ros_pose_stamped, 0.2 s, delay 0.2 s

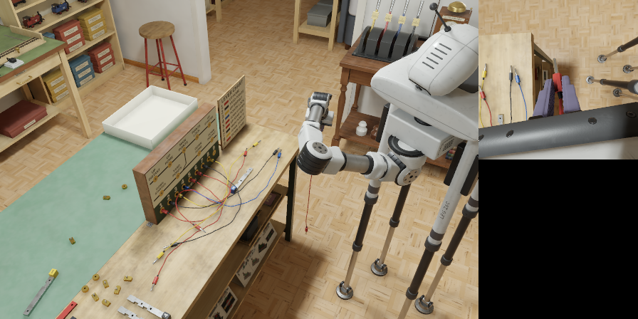R 208 -428 1061, -35 -26 -90, -58 81 0, 14. Base. Camera 1316 556 2157, -43 -62 -66, -81 59 -3
pose: {position: {x: 0.2076, y: -0.4281, z: 1.0613}, orientation: {x: 0.299, y: -0.928, z: 0.069, w: 0.211}}
gripper: {position: 0.0136}
base: {forward: 0.0000, left: 0.0000, turn_left: 0.000}

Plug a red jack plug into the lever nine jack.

pose: {position: {x: 0.2314, y: -0.4225, z: 1.1824}, orientation: {x: 0.354, y: -0.892, z: 0.105, w: 0.261}}
gripper: {position: 0.0000}
base: {forward: 0.0003, left: 0.0000, turn_left: 0.000}
